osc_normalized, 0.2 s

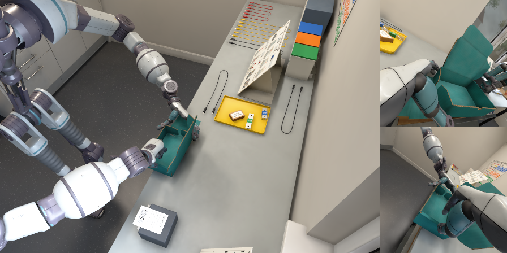R 595 5 874, 8 12 -99, 2 99 13, 16, tips 21 33 154, 23 83 155, 9 56 91. L 588 198 809, 2 -91 -41, -100 -2 -1, 119, tips 22 37 138, 29 -152 138, 6 -153 139. Base. Camera 960 -498 1878, -24 57 -79, 93 37 -1

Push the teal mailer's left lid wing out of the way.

[-0.001, 0.126, 0.009, 0.004, -0.085, -0.082, 0.75, 0.000, 0.000, 0.000, 0.000, 0.000, 0.000, 0.000, 0.000, 0.000, 0.000, 0.000, 0.000, 0.000, 0.000, 0.000, -1.00, 0.000, 0.000, 0.000, 0.000, 0.000, 0.000, 0.000, 0.000, 0.000, 0.000, 0.000, 0.000]
